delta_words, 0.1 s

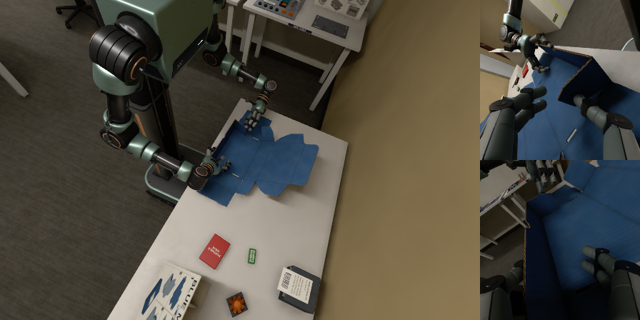R 37 914 535, 37 54 75, 69 38 -61, 66, tips 0 -43 145, 12 41 146, -12 40 145. L 157 886 696, -45 47 -76, -22 77 60, 40, tips 0 30 146, 12 -28 146, -12 -28 146. Base. Camera 1753, 12 86 49, 99 -14 0

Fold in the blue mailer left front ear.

R down 11 near 1 tipaway 1 tipleft 2 open 15t500503500i500500500m500533497 L left 32 near 24 tipnear 2 cw 7 tipright 3 close 1t500499500i500500500m500500500 B500500500
